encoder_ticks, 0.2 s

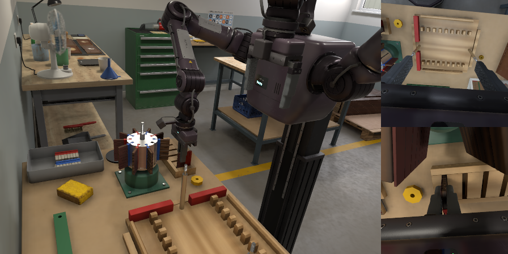R joints 111 21 -130 115 -53 5 -1, 394 -88 68, 0 0 -100, 1 -100 0, 7. L joints -3 146 35 115 -78 60 143, 375 239 424, 0 0 -100, 0 100 0, 110. Torso joints 779. Base. Camera 812 688 609, -45 -79 -43, -89 46 9
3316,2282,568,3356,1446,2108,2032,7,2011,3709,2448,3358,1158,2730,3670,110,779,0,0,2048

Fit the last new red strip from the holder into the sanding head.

3344,2295,585,3373,1427,2132,2038,0,2012,3708,2448,3358,1158,2730,3670,110,779,0,0,2048
